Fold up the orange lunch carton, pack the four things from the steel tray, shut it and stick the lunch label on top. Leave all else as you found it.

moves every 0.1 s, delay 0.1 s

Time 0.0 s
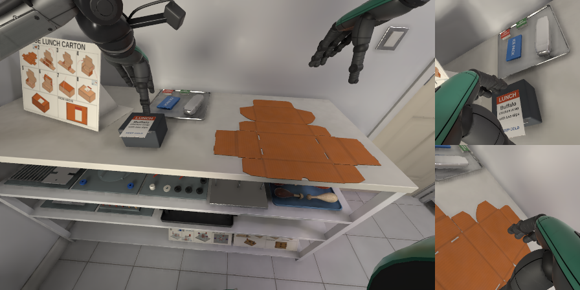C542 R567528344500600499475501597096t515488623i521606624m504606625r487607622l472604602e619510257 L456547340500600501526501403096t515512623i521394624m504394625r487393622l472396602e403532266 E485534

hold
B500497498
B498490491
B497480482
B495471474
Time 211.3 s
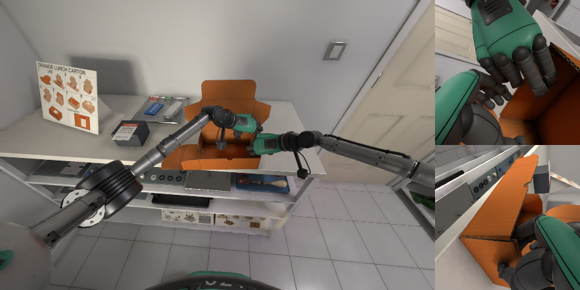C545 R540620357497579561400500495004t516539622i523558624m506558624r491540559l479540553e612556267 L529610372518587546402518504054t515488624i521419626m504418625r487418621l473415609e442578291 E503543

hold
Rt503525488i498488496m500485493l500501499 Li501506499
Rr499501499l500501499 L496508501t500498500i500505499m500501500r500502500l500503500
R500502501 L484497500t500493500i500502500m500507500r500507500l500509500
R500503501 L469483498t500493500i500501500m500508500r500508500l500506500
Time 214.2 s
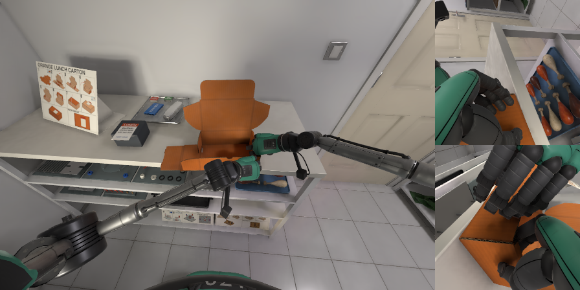C545 R539620357497578562400499495003t515539622i523557624m505557624r490543556l478541551e612556267 L519620334497573568400500494038t515480624i521426626m504426626r487426622l472423610e421594269 E503543

L465466497l501499500
L465466508498500500500
L463471515496500501500
L462481525492500501500
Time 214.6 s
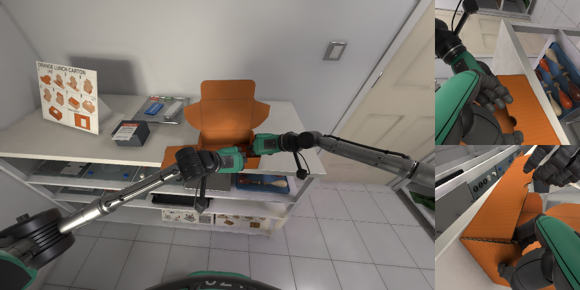C545 R539620357497578562400500496003t515539622i523557624m505557624r490543556l478541551e612556267 L506607335497574567400501495042t515481624i521425626m504425626r487424621l473422610e411589269 E503543

L463491534489501500500
L463497540489501499500
L464498541489500499500
L466502540489500500500
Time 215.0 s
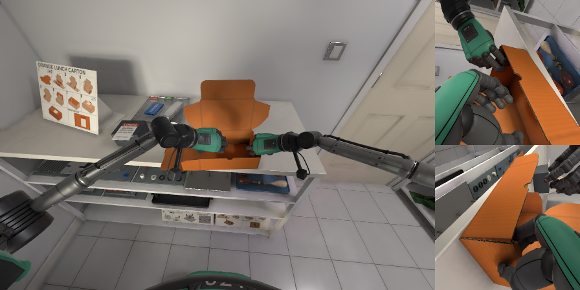C545 R539620357497578562400500496003t515539622i523557624m505557624r490543556l478541551e612556267 L488604350498584554400500496042t515481624i521425626m504425626r487424621l473422610e402577274 E503543

L469509539490501500500
L480522534494501499500
L491533528497500500500
L497533519
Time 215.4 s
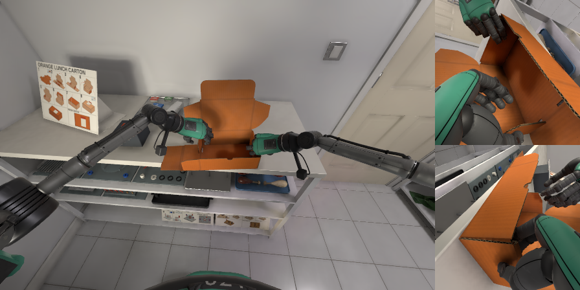C545 R539620357497578562400500496003t515539622i523557624m505557624r490543556l478541551e612556267 L479610363499589546400501497042t515481624i521425626m504425626r487424621l473422610e404575278 E503543

L500525513
L501514506
hold
L500501501
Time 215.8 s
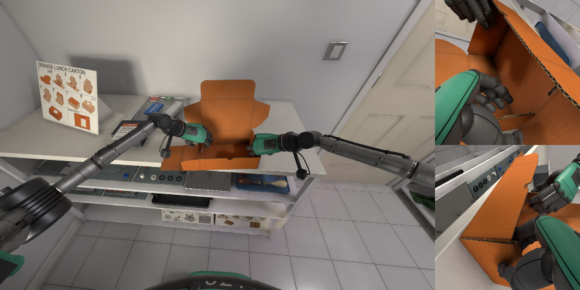C545 R539620357497578562400500496003t515539622i523557624m505557624r490543556l478541551e612556267 L479619368498589545400500496042t515481624i521425626m504425626r487424621l473422610e409577279 E503543

Lt500497500i500503500m500503500r500503500l500501500
Lt500495500i500506500m500505500r500505500l500503500
Lm500505500r500505500l500503500
Lt500496500i500506500m500506500r500505500l500504500
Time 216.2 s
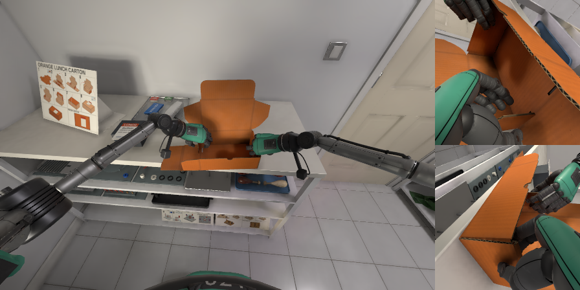C545 R539620357497578562400500496003t515539622i523557624m505557624r490543556l478541551e612556267 L479619368498589545400500496033t515477624i521430626m504429626r487428621l473425610e409577279 E503543

Ri498489496m500485492 Lt500496500i500506500m500505500r500505500l500504500
Lt500496500i500506500m500506500r500505500l500504500
Lt500496500i500506500m500506500r500505500l500504500
Lt500496500i500506500m500506500r500505500l500505500
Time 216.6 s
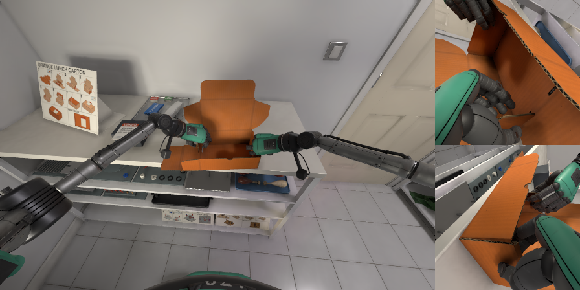C545 R539620357497578562400500495003t514539622i522557624m503557624r490543556l478541551e612556267 L479619368498589545400500496022t515473624i521437626m504436626r487434622l473429610e409577279 E503543

Lt500496500i500506500m500506500r500505500l500505500
Lt500496500i500506500m500506500r500505500l500505500
Lt500496500i500506500m500506500r500505500l500506500
Lt500496500i500506500m500506500r500505500l500506500
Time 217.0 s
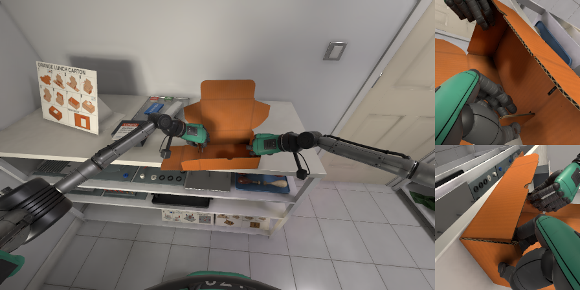C545 R539620357497578562400500495003t514539622i522557624m503557624r490543556l478541551e612556267 L479619368498589545400500496010t515468624i521444626m504443626r487441622l473436610e409577279 E503543

Lt500495500i500506499m500506499r500505500l500506500
Lt500495500r500505500l500506500
Lt500495500m500501500r500505500l500506500
Lt501489496i499506498m500503498r500508500l500509500
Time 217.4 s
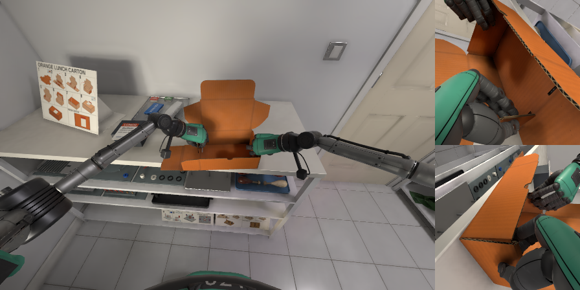C545 R539620357497578562400500495003t514539622i522557624m503557624r490543556l478541551e612556267 L479619368498589545400500496001t515465625i521449625m504447626r487446622l473444610e409577279 E503543

Lt503477490i499512495m500507496r501504498
Lt504468483i498517491m501510494r502507497l501506499
Li498516492m501509495r502508496
Lt504468484i497516492m501509495r501505497
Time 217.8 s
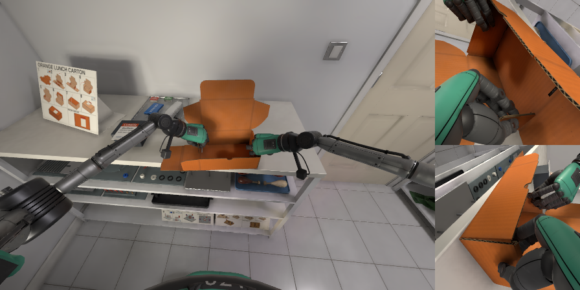C545 R539620357497578562400500495003t514539622i522557624m503557624r490543556l478541551e612556267 L479619368498589546400500497000t515463624i522451625m504449624r488448622l472449610e409578279 E503543

Lt504469485m500509496
Li497517492r501505498
L499503499503499499500r500504498
L499506497507499499500
L498509496509499500500
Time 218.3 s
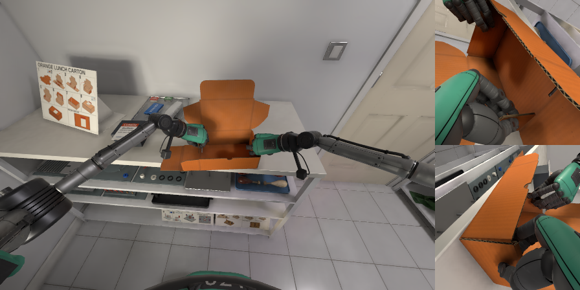C545 R539620357497578562400500495003t514539622i522557624m503557624r490543556l478541551e612556267 L479619367499588547400500497000t515463624i521451625m503449625r488448622l472449610e408578279 E503543

R502507500 L498511495510499500500
R502508500 L498510497507499500500r501505498l504503499
R502509500
R502510501 L498505501
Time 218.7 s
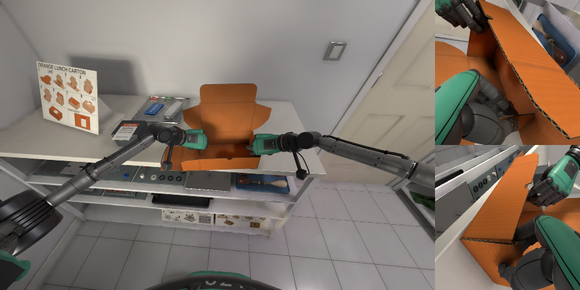C545 R539620358497578562400500495003t514539622i522557624m503557624r490543556l478541551e612556267 L479621366499581558400500497000t515463624i520451625m503449625r487448622l471449610e405580274 E503543

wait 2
L498504502t502480492i499510495m501505497r501503499l502502499
L498502503t500497499i500502499m500501499r500501500l500501500
L498501504t500501500i500499500m500499500r500499500l500499500
L499500504t500501500i501498500m500499500r500498500l500499500
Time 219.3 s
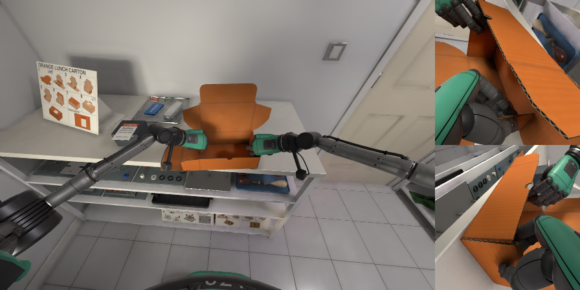C545 R539620358497578563400499495003t513539622i522557624m503557624r490543556l478541551e612556268 L479621366498581558400500497000t514464624i520451625m503449625r487447622l471448610e405580275 E503543

Lt500501499i500497500m500498500r500498499l501497500
Lt500501500i500497500m500497500r500497500l501497500
L500501502t501506500i500490501m500490500r500492500l502491499
Lt501512500i500486500m500486500r500489500l501483499
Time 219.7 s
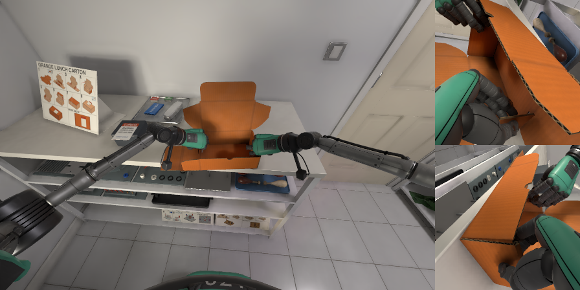C545 R539620358497578563400499495003t513539622i522557624m503557624r490543556l478541551e612556267 L479621367498581558400500496005t514466624i520447625m503446625r487444622l471445610e406580275 E503543

Lt501514500i501483500m501485500r500486500
Lt500508500i501488500m501490500r500491500l501490500
Lt500502500r500493500l500494500
Lm500498500
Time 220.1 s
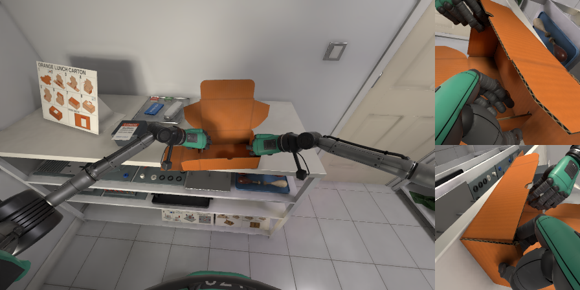C545 R539620358497578563400500495003t513539622i522557624m503557624r490543556l478541551e612556267 L479621367498581558400500496034t515479624i521431625m504430625r487431622l472429610e406580275 E503543

hold
L501501502
hold
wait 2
Ri499488495m502484492 L500481497500498500500t500506500i500493500m500494500r500494500l500494500
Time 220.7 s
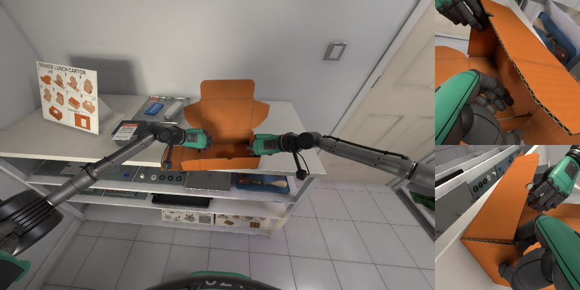C545 R539620358497578563400499495003t513539622i522557624m503557624r490543556l478541551e612556267 L479621367498581558400500496035t515478624i521429625m504428625r487427622l472426610e406580275 E503543

L499463493499496499500t500512500i500488500m500488500r500489500l500488500
L500466492498490498500t500516500i500484500m500484500r501486500l501485499
Rm499485492 L501481494496485497500t500518500i500483500m500483500r500484500l501486497
L503490494496483496500t500518500i500486500m500483500r500484499l501488496
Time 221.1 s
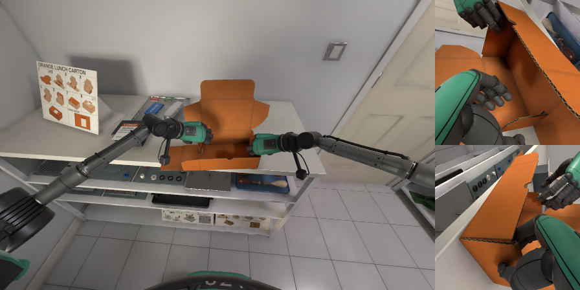C545 R539620358497578563400499496003t515539622i523557624m507557624r490543556l478541551e612556267 L479609364494582557401502486062t515491624i521415625m504414625r488415622l472411609e403578274 E503543

L503493495496482496500t501515500i500486500m500482500r500485500l500488495
R502510499 L503495495496482496500t500512499i500490500
L503496495496482496500i500494499r500494500l499493496
L503497495496482496500t500503499i500497499r500495500
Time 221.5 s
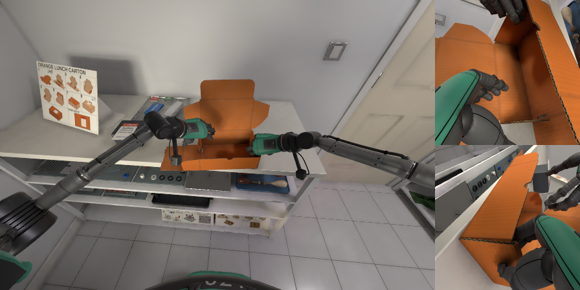C545 R539620358497578563400499496003t515539622i523557624m508557624r490543556l478541551e612556267 L479606361486586549408507460096t515510624i521397625m504395625r487397622l472398603e405581272 E503543

L503496496496482496500
L502497496496482496500l500500501
Rt506526488m497486493 L502497496497481496500
L502498497498481497500l500500501
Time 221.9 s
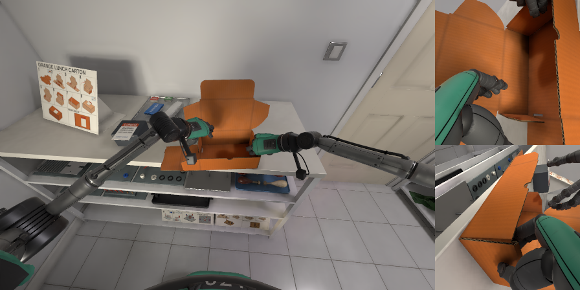C545 R539620358497578563400499496003t515539622i523557624m508557624r490543556l478541551e612556267 L480605358480590539423510437096t515512623i521395625m504394625r487393622l472395602e409585272 E503543

L502500498498482497500
Rm501485492 L502500498499482497500l500498499
L502500498500482497500l500499500
L502501498500482497500
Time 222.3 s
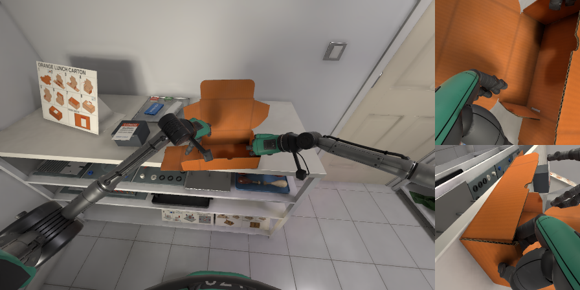C545 R539620358497578563400499496003t514539622i523557624m506557624r490543556l478541551e612556267 L480604356475591532441512420096t515512623i521395625m504394625r487393622l472396602e414588272 E503543

Rt506526487m496486493 L501501498500482497500
L501501499500481497500
L502501499500481496500
L502502499500482497500
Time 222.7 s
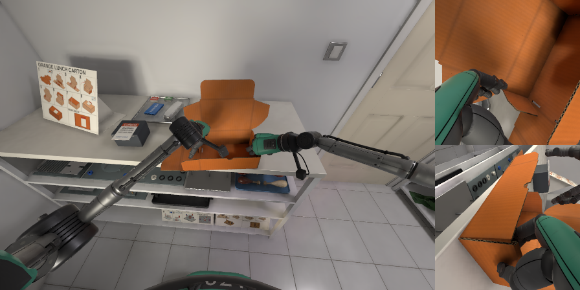C545 R539620358497578563400499496003t515539622i523557624m509557624r490543556l478541551e612556267 L480604354473593524470516406096t515512623i521395625m504394625r487393622l472396602e423593272 E503543

L501503499500482497500
L501503499500482497500
L501504499500481497500
L501508501500481498500
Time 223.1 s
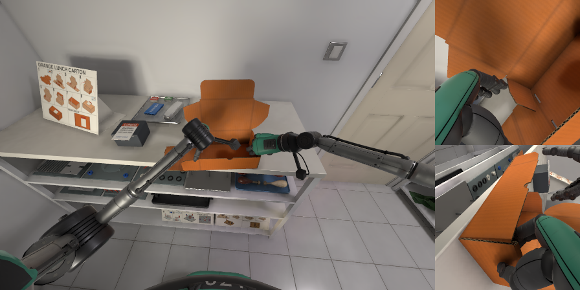C545 R539620358497578563400499496003t515539622i523557624m509557624r490543556l478541551e612556267 L480605353472594518493517402096t515512623i521395625m504394625r487393622l472396602e429594272 E503543

L502510501500483499500e516500504
Rt507526487m496485492 L501507501500490500500
L500502501500496500500
L500501501
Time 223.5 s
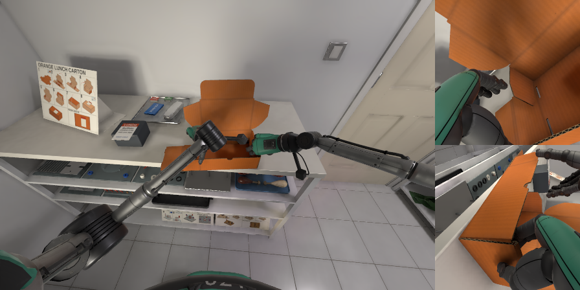C545 R539620358497578563400499496003t515539622i523557624m507557624r490543556l478541551e612556267 L481609353471595512517517403096t515512623i521395625m504394625r487393622l472396602e435595274 E503543

hold
hold
hold
hold
hold
hold
hold
hold
hold
Rt509526487
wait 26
Rt510527487
hold
hold
L500503502
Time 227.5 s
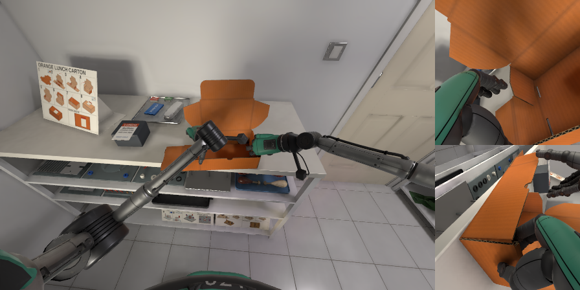C545 R539620358497578563400500496003t515539622i523557624m505557624r490543556l478541551e612556267 L481609353471595512517517403096t515512623i521395625m504394625r487393622l472396602e435595274 E503543

L499505503
L498506504500499500500
L498506504
L499507503500499500500
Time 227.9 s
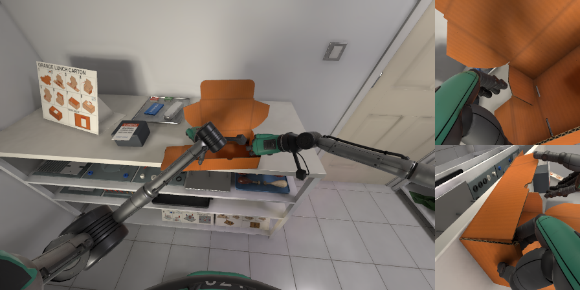C545 R539620358497578563400500496003t515539622i523557624m505557624r490543556l478541551e612556267 L480610354471595511518517403096t515512623i521395625m504394625r487393622l472396602e435595273 E503543

L500508502
L502507500500497500500
L504505500500493500500
L505504499500491500500
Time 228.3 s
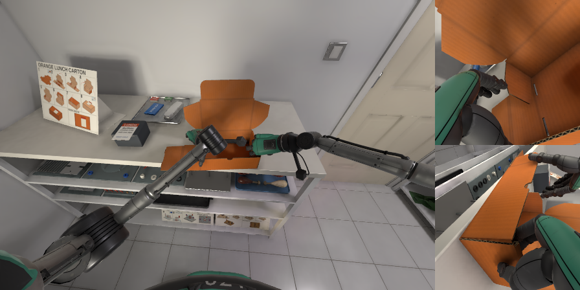C545 R539620358497578563400500496003t515539622i523557624m505557624r490543556l478541551e612556267 L480613353471595510523517404096t515512623i521395625m504394625r487393622l472396602e437596273 E503543

L506503500500491500500
L506503500499490500500i500499500
L506503500499489500500
L507503500499489500500
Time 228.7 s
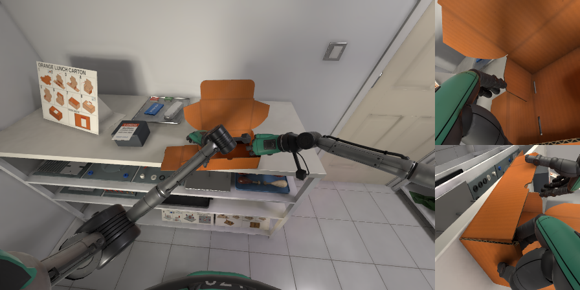C545 R539620358497578563400500496003t515539622i523557624m505557624r490543556l478541551e612556267 L483614353470595506538517409096t515512623i521392623m504394625r487393622l472396602e444595274 E503543

L507504500499489501500
L504503501500492501500i500503501
Li501504502
Li501504502
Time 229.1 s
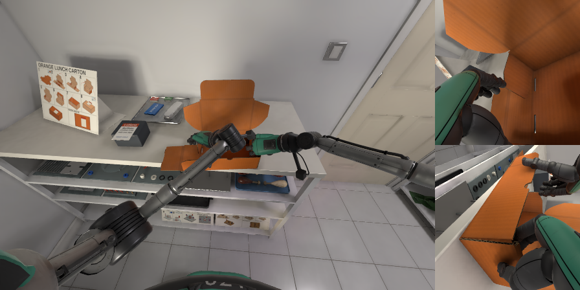C545 R539620358497578563400500496003t515539622i523557624m505557624r490543556l478541551e612556267 L484615352469595503547518414096t514513623i521392623m504394625r487393622l472396602e449594276 E503543

hold
Li501504501
hold
Lt501499500i500499500
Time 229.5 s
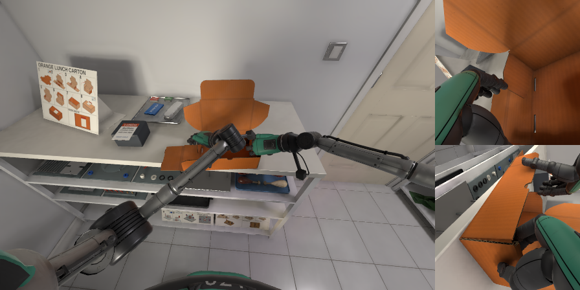C545 R539620358497578563400500496003t515539622i523557624m505557624r490543556l478541551e612556267 L484615352469595503547518414096t514513623i522397625m504394625r487393622l472396602e449594276 E503543

Li499497499
Lt502499500
hold
hold
hold
Lt500499500
hold
Lt500498500
Lt499501500
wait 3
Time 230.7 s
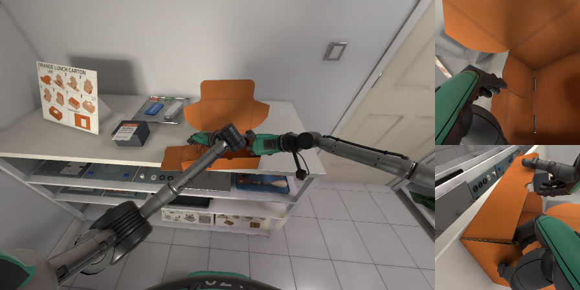C545 R539620358497578563400500496003t515539622i523557624m505557624r490543556l478541551e612556267 L484615352469595502547518414096t515512623i521394624m504394625r487393622l472396602e449594275 E503543

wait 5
Lt501500500
hold
hold
L500498501503501497500
L500496502506503493500
L499494502508504492500
L498494502508504492500
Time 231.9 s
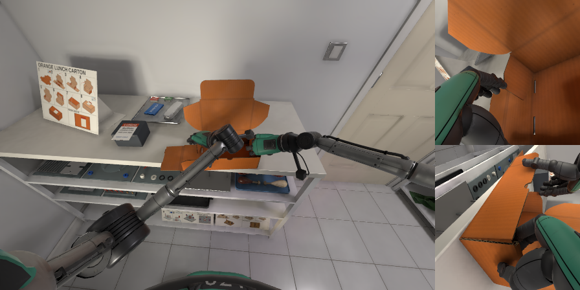C545 R539620358497578563400499496003t515539622i523557624m505557624r490543556l478541551e612556267 L484614353475596509546520413096t516512623i521394624m504394625r487393622l472396602e445596273 E503543

L497496503507507490500
L495498504505511488500
L494498504505513487500
L494497504505512488500t499500500e471504486
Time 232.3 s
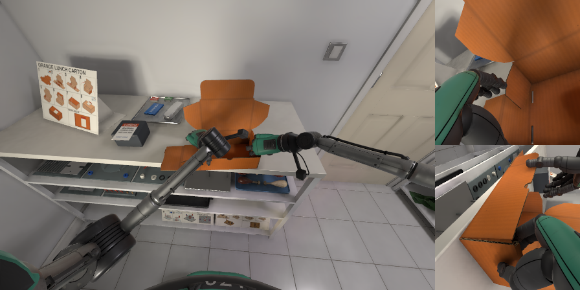C545 R539620358497578563400499495003t515539622i523557624m505557624r490543556l478541551e612556267 L484612354489598519540522411096t516512623i521394624m504394625r487393622l472396602e438599269 E503543

Rt511527487 L496498503503507492500
hold
hold
L501501502500500500500t500498501
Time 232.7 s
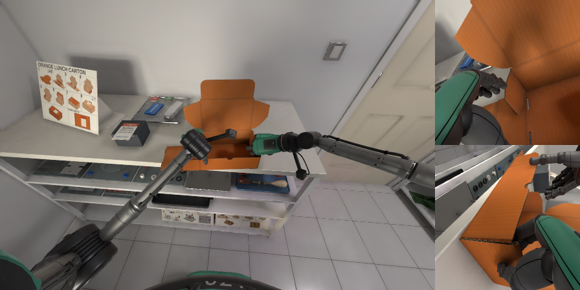C545 R539620358497578563400500496003t515539622i523557624m505557624r490543556l478541551e612556267 L482611355503597524532522408096t515514622i521394624m504394625r487393622l472396602e431600265 E503543

hold
Lt500497501
hold
Lt500496500
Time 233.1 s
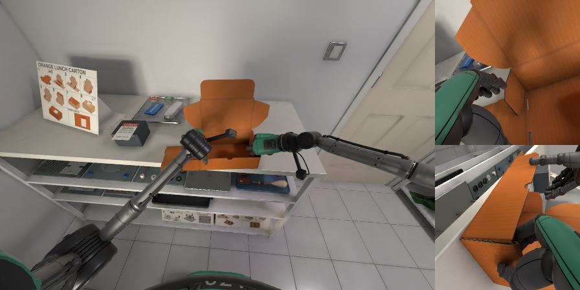C545 R539620358497578563400500496003t515539622i523557624m505557624r490543556l478541551e612556267 L483611355503597525532522408096t515514622i521394624m504394625r487393622l472396602e431600265 E503543

hold
Lt501496501
Lt501496501
Lt501496501
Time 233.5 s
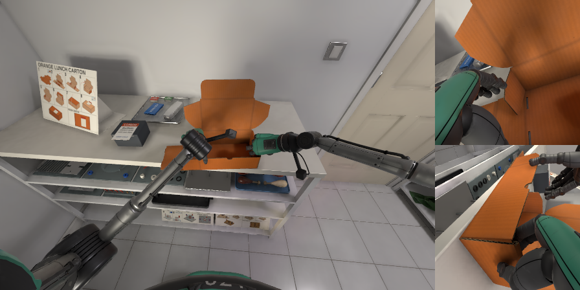C545 R539620358497578563400500496003t515539622i523557624m505557624r490543556l478541551e612556267 L482611355503597525532522408096t515511622i521394624m504394625r487393622l472396602e431600265 E503543

hold
hold
hold
hold
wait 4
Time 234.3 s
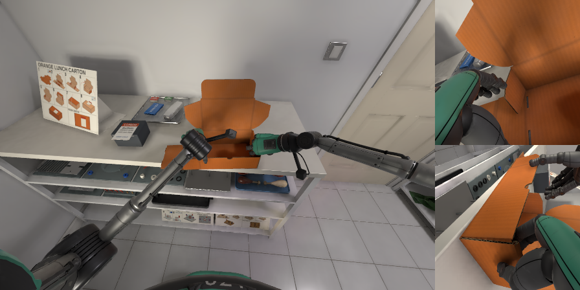C545 R539620358497578563400500496003t515539622i523557624m505557624r490543556l478541551e612556267 L482611355503597525532522408096t515510623i521394624m504394625r487393622l472396602e431600265 E503543

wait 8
L502505503499498500500
L503508504498497500500
L503508504498497500500t502498500
L502506503499497499500
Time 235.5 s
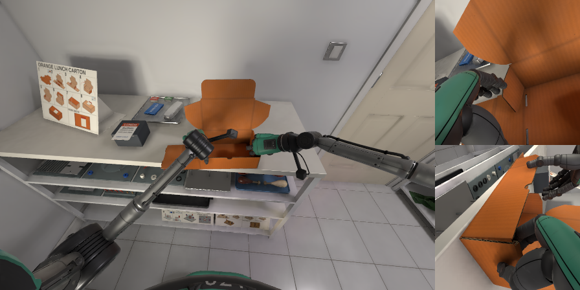C545 R539620358497578563400500496003t515539622i523557624m505557624r490543556l478541551e612556267 L483613356503597523535521408096t515509623i521394624m504394625r487393622l472396602e433600265 E503543

L502505502499497499500
L502504502499497500500t502499501
L503504502499495500500e505498504
L504503501499492500500e506497507
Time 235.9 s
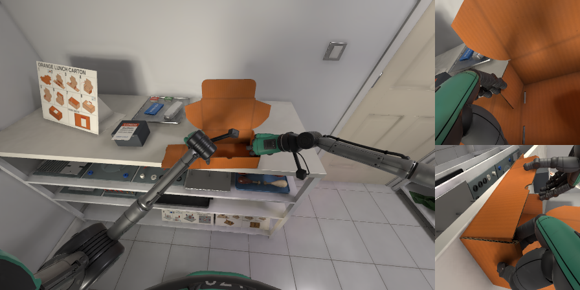C545 R539620358497578563400500496003t516539622i523557624m505557624r490543556l478541551e612556267 L484615356502598522538519410096t515510623i521394624m504394625r487393622l472396602e434600265 E503543

L505502501499491500500e508496508
L506503500499490500500m501501500e509497508
L506502501499490500500
L505502501499491500500
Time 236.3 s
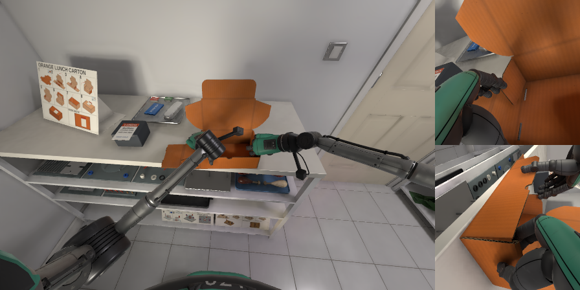C545 R539620358497578563400500496003t516539622i523557624m505556624r490543556l478541551e612556267 L486616355500598521550518416096t515510623i521394624m504394625r487393622l472396602e437599268 E503543

Lt503499500
L501501502500498500500
hold
hold
hold
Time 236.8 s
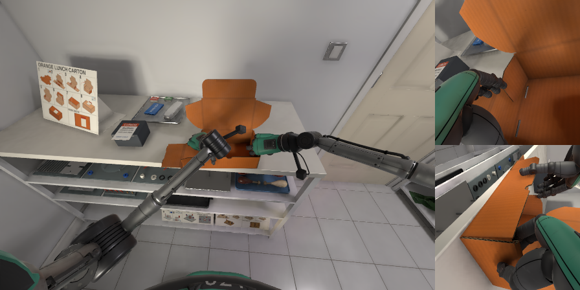C545 R539620358497578563400500496003t516539622i523557624m505556624r490543556l478541551e612556267 L486616355499598521555518419096t516510623i521394624m504394625r487393622l472396602e440598269 E503543

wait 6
Lt503499500
hold
hold
Lt503499501
hold
hold
hold
Rt509527486
hold
hold
hold
Lt501498500
hold
hold
L501490498499501500500
